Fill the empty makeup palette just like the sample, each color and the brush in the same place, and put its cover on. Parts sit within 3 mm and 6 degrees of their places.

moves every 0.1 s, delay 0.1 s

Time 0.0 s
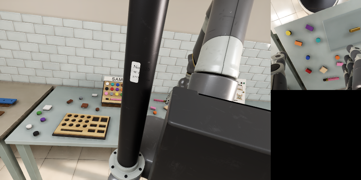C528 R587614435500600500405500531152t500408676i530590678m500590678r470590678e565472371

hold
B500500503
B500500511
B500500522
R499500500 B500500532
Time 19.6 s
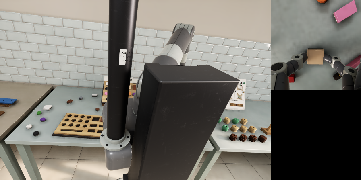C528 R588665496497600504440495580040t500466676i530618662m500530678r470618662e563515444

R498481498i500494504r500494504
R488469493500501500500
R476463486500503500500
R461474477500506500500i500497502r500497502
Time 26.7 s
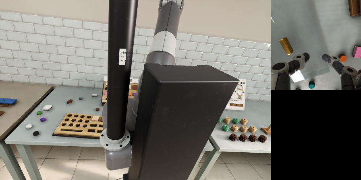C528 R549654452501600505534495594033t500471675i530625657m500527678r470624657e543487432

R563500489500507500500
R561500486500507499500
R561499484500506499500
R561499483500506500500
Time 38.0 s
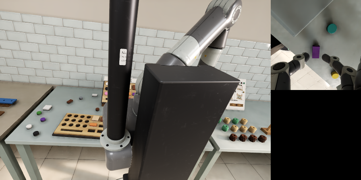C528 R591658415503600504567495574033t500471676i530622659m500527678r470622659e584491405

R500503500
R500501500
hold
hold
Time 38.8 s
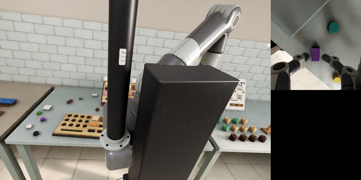C528 R591663415504600504567495574033t500471676i530622659m500527678r470622659e586495408

R499507500t500505500
R499503500t500505500m500494500
R500502500t500505500i500503497m500494500r500503497
Rt500505500m500494500
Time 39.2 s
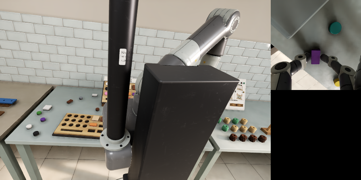C528 R591665415504600504567495574022t500476676i530621660m500521678r470621660e587497409

Rt500501499m500498499
Rt500503499i500501499m500495498r500501499
Ri500499501r500499501
Rt500504499i500498502m500494498r500498502
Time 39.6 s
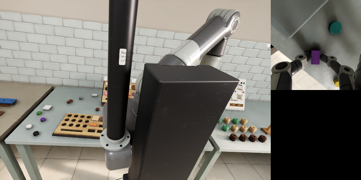C528 R591665415504600504567494574021t500476676i530620662m500520678r470620662e587497409

R500499500i500498501r500498501
R499492500
R495483503500499500500i500498501r500498501
R481477515500497500500i500494504r500494504
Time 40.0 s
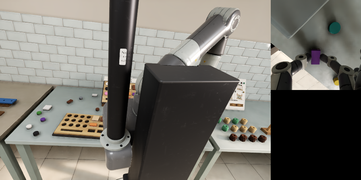C528 R590661416504600504566494575020t500476676i530617663m500520678r470617663e584494408

R466476527499494500500
R456483535499493500500
R451492538500492500500
R448497536500491500500
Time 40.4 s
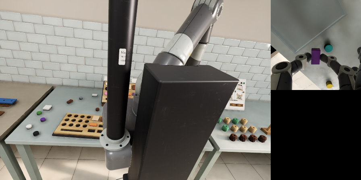C528 R572654430503600504558495581020t500477676i530612667m500520678r470612667e565487419

R447499535500490500500
R444500532500490501500
R442500528500491501500
R441500522500490500500
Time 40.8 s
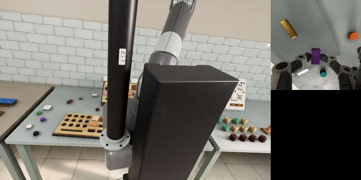C528 R548654444502600504546495589020t500477676i530611667m500520678r470611667e543486431

R439500517501490500500
R437500510501490501500
R437500502500490501500
R437499494500490500500
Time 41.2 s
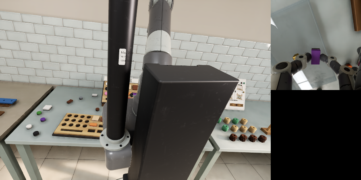C528 R521654449501600505532495595020t500477676i530611667m500520678r470611667e520487434

R438499487500490500500
R439500481500490500500
R441500477500490501500
R443500473500491501500
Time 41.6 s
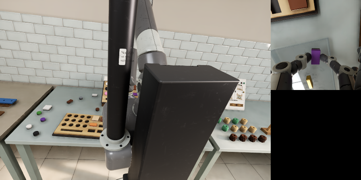C528 R494654442501600505518495598020t500477676i530611667m500520678r470611667e496486428

R444500470500491500500
R447501469500491500500
R450502469500492501500
R461503475500494501500
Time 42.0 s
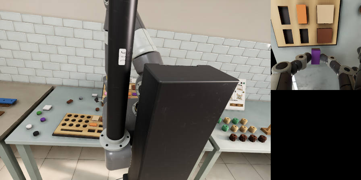C528 R470654428500600505505495600020t500477676i530611667m500520678r470611667e476487416

R473503483500496500500
R485504491500498500500
R495505496500499501500
hold
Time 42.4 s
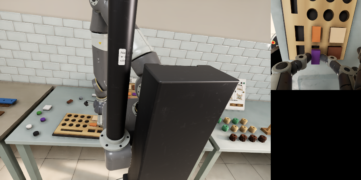C528 R462656423500600506501494600020t500477676i530611667m500520678r470611667e469489411

hold
hold
R499500500
hold
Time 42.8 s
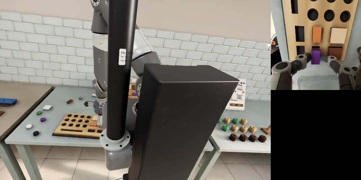C528 R462656423500600506501494600020t500477676i530611667m500520678r470611667e470489412

R500503501
R500507501
R500508501
R500507500
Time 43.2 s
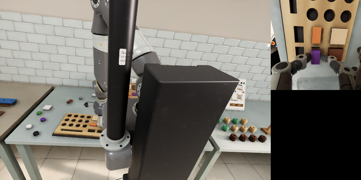C528 R462659424500600505501495600020t500477676i530611667m500520678r470611667e469491414

R500504500
R500502500
hold
hold
R501501500500501499500
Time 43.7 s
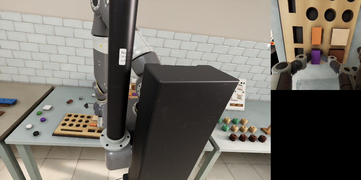C528 R462660424500600505501495600020t500477676i530611667m500520678r470611667e469492415

hold
R501501499
hold
hold
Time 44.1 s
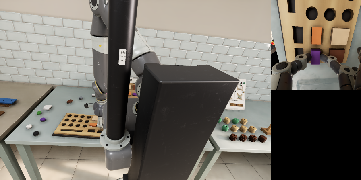C528 R462660424500600505502495600020t500477676i530611667m500520678r470611667e468492414

R502501500
Rt500502500m500496499
Rt500501500m500499500
R501501499500499500500t500499500m500501500
Rt500498500m500502500
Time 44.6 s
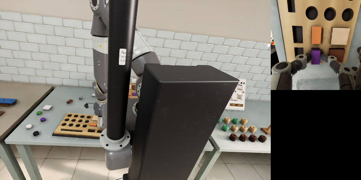C528 R462660424500600505501495600021t500477676i530611667m500521679r470611667e468492415

Rt500496500m500503500
Rt500494500m500504499
Rt500493500i500506496m500504499r500506496
Rt500493501i500510493r500510493
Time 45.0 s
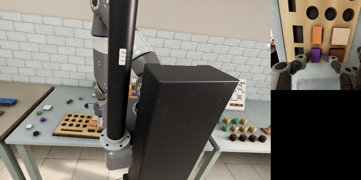C528 R463660424500600505501495600027t500474675i530612667m500525678r470612667e468493415

Rt500494501i500510492r500510492
Rt500495501i500507494r500507494
Rt500495501
Ri500503498r500503498
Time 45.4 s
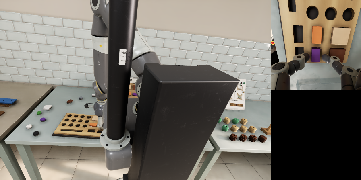C528 R463660424500600505501495600033t500471675i530622659m500527678r470622659e468493415

hold
R500499500t500497501m500501500
R500492500
R503483502500501500500t500500501
R514472510500502500500t500502500
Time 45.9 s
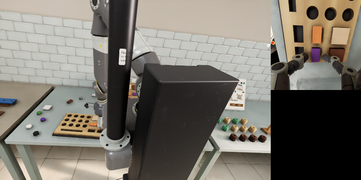C528 R463658424500600505501495600037t500468676i530625657m500528678r470625657e470489412

R526467519500502499500
R538475528500504499500
R546487534500505498500
R550496536499505498500
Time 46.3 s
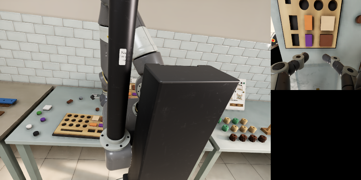C528 R476646433501600505506495600035t500469676i530625657m500528678r470624657e482480411

R549499537500505498500
R550500536500505498500t500501500
R549499536500505498500
R549500536500505498500
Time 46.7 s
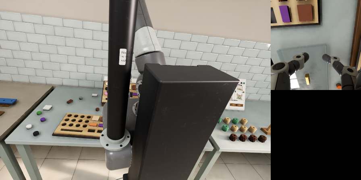C528 R498646449504600504513495599035t500470676i530625657m500528678r470624657e495481421

R550500536500505497500
R550500535500505497500e516509517
R549500536500505498500e517510517
R549500536500505498500
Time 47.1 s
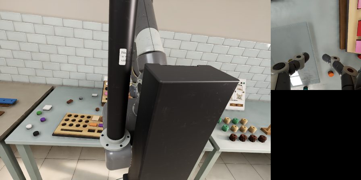C528 R520646464507600503520496598034t500470676i530625657m500528678r470625657e504485430

R549500536501505498500
R549501535501505498500
R549504535500505498500
R545513533500505498500
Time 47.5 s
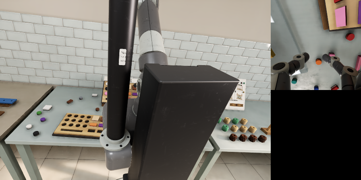C528 R542646480510599502528495596034t500470676i530625657m500528678r470624657e513492438

R538522528500504499500
R525526518501503499500
R512525509
R503518503
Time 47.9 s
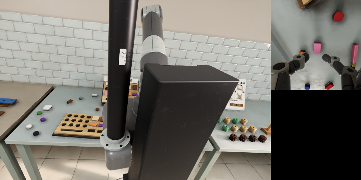C528 R557656490511599501533496594034t500470676i530625657m500528678r470625657e520504447

R500509501
R500503499
R500501499500500500500
hold
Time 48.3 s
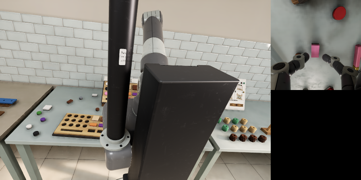C528 R557659490512599501533495594034t500470676i530625657m500528678r470625657e521505448

hold
R497504501
R495508501
R497511501
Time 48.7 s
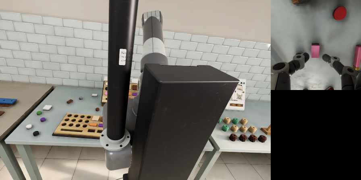C528 R556661491512599501533495594034t500470676i530625657m500528678r470625657e520507449

R499511500t500505500m500496500
R500508500t500506500
R500504500t500506500m500495500
R500502500t500506500m500495500
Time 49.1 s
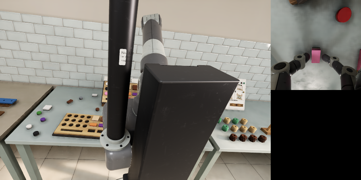C528 R556665491512599501533495594027t500474676i530625657m500525678r470625657e521510450

Rt500506500m500495500
R500501500t500502500m500495500
Rt500502499i500499501m500497499r500499501
Rt500503498i500496503m500496498r500496503
Ri500495504r500495504
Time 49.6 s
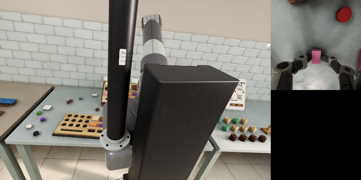C528 R556665491512599501533495594021t500478676i530624658m500522678r470624658e521510451

R500499500t500503499i500494505r500494505
R500491500i500492506r500492506
R499481499
R495466496500499500500
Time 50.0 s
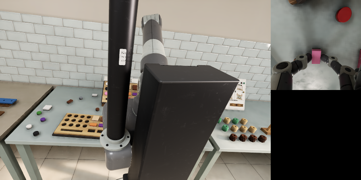C528 R556663491512599501533495594021t500478676i530615664m500522678r470615664e520507449

R489456491i500496502r500496502
R476462480500498500500
R463478468500496500500
R456491461499495499500
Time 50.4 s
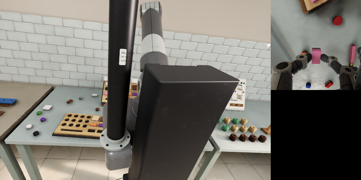C528 R548647484511599503530494595020t500478676i530610667m500522678r470610667e513492438

R454497460499495499500
R454500460499495500500
R454500460499496500500
R454500460499496500500
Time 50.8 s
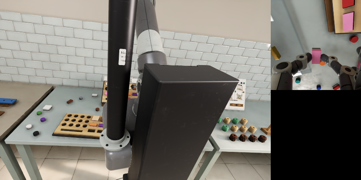C528 R528645467512599503523494597020t500478676i530610667m500522678r470610667e501485429

R453501460499495500500
R454501460499495501500
R454500460500495501500
R454500460500495500500
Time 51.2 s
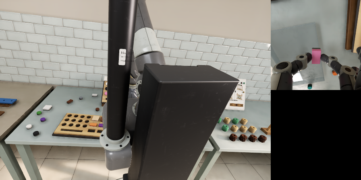C528 R507646450511599504516494599020t500478676i530610667m500522678r470610667e488482418

R454500460499495500500
R454500461499496500500
R455500461499496501500
R455500461499495501500
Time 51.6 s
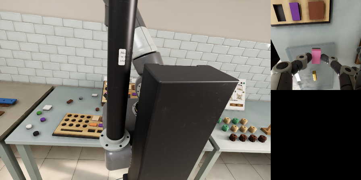C528 R486646432511599505509494599020t500478676i530610667m500522678r470610667e474481403

R456501461500495500500
R458506463500496500500
R461513466499496500500
R474520478499497501500
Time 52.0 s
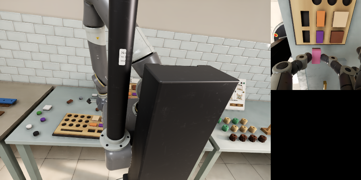C528 R467648416511599505502494600020t500478676i530610667m500522678r470610667e461484387

R488524490
R497519498
R500510500
R501503500
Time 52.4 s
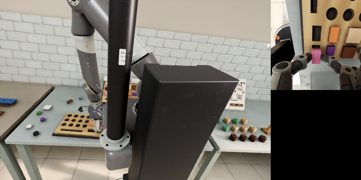C528 R462656412511599505500495600020t500478676i530610667m500522678r470610667e456490391

hold
hold
hold
R500503500
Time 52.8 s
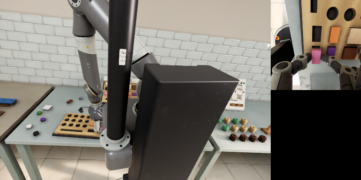C528 R462657411510599505500495600020t500478676i530610667m500522678r470610667e456490392

R501506500
R501507501
R500507501
hold
